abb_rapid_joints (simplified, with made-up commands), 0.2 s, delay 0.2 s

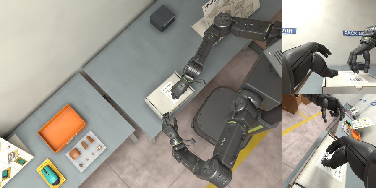R joints 76 -6 -90 92 64 -56 25, 357 245 124, -5 2 -100, 22 98 1, 26, tips 13 21 105, 18 58 106, 3 61 106, -11 58 102, -23 58 92. L joints 40 106 -101 112 56 69 49, 329 385 166, 53 -77 -36, -70 -15 -70, 50, tips 13 -8 105, 20 -70 105, 5 -70 105, -8 -33 56, -18 -33 50. Torso joints 713. Base. Camera 234 636 1540, 21 -19 -96, -81 -58 -7
T_ROB_R: MoveAbsJ [76.0,-5.7,-90.3,91.7,64.2,-55.5,24.5], v10, fine, tool0;
T_ROB_R: g_MoveTo 25.9;
T_ROB_R: Set_thumb [12.7,21.1,104.7];
T_ROB_R: Set_index [17.7,57.9,105.5];
T_ROB_R: Set_middle [3.0,61.3,106.2];
T_ROB_R: Set_ring [-10.7,58.0,102.2];
T_ROB_R: Set_little [-23.0,58.0,92.1];
T_ROB_L: MoveAbsJ [39.6,105.7,-100.7,111.7,55.5,69.2,48.7], v10, fine, tool0;
T_ROB_L: g_MoveTo 49.7;
T_ROB_L: Set_thumb [12.5,-8.1,104.6];
T_ROB_L: Set_index [19.8,-70.4,105.3];
T_ROB_L: Set_middle [4.9,-70.4,105.0];
T_ROB_L: Set_ring [-8.1,-33.4,55.8];
T_ROB_L: Set_little [-17.9,-33.1,50.1];
Set_torso [713.2];
Set_base [0.0,0.0,0.0];

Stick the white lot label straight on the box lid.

T_ROB_R: MoveAbsJ [79.9,11.7,-87.4,114.3,66.6,-59.8,29.4], v500, fine, tool0;
T_ROB_R: g_MoveTo 50.7;
T_ROB_R: Set_thumb [12.7,7.5,104.8];
T_ROB_R: Set_index [17.7,70.9,105.5];
T_ROB_R: Set_middle [3.8,70.8,105.4];
T_ROB_R: Set_ring [-10.7,71.5,102.2];
T_ROB_R: Set_little [-23.5,72.4,92.2];
T_ROB_L: Set_thumb [12.6,-8.3,104.5];
T_ROB_L: Set_index [19.8,-70.6,105.3];
T_ROB_L: Set_middle [4.8,-70.4,105.0];
T_ROB_L: Set_little [-17.6,-33.1,49.9];
